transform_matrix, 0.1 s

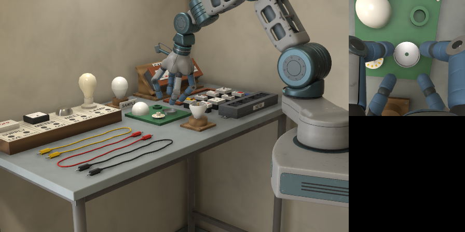R 593 -320 925, 26 -8 -96, -86 -48 -19, 57, tips 0 -38 158, 38 0 157, 0 38 158, -38 0 157. Camera -6 1264 1368, 33 -90 -29, -94 -35 -1
matrix: 0.446 -0.856 0.263 0.593 -0.874 -0.480 -0.080 -0.320 0.195 -0.194 -0.961 0.925; gripper: 0.057; thumb: 0.000 -0.038 0.158; index: 0.038 0.000 0.157; middle: 0.000 0.038 0.158; ring: -0.038 0.000 0.157

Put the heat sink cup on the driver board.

matrix: 0.468 -0.876 0.118 0.597 -0.879 -0.475 -0.037 -0.321 0.089 -0.086 -0.992 0.907; index: 0.037 0.000 0.158; middle: 0.000 0.037 0.158; ring: -0.038 0.000 0.158
